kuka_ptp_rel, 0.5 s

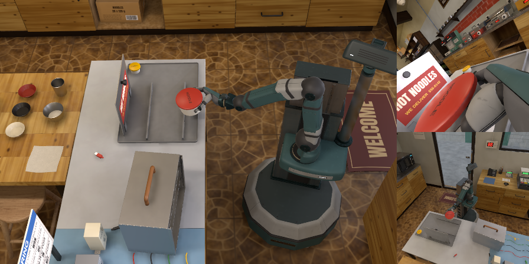R joints 94 -1 131 -31 82, 53 -562 113, 54 -82 -21, -83 -55 1, 96, tips 14 -19 119, 20 107 123, 3 102 126. Torso joints 339. Base. Camera 1405 -92 1775, -57 -19 -80, -27 96 -3

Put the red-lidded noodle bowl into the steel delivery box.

PTP_REL {A1 -9.30, A2 -12.50, A3 11.59, A4 1.20, A5 0.30}
GRIP(94.4)
